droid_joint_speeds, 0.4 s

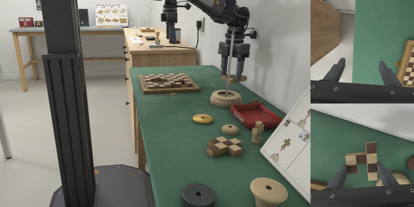R joints 19 -7 -21 51 -1 -70 1, 494 -54 62, 0 0 -100, 36 -93 0, 64. L joints -8 -1 33 98 -82 -86 49, 335 330 152, 1 0 -100, -1 -100 0, 73. Torso joints 946. Base. Camera 73 -962 325, 13 92 -37, 99 -14 0

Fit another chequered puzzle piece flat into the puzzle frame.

[-0.64, 0.14, -0.34, 0.92, 0.37, -0.30, 0.32, 0.52, 0.00, 0.00, 0.00, 0.00, 0.00, 0.00, 0.00, 0.33, 0.000, 0.000, 0.000, 0.000]
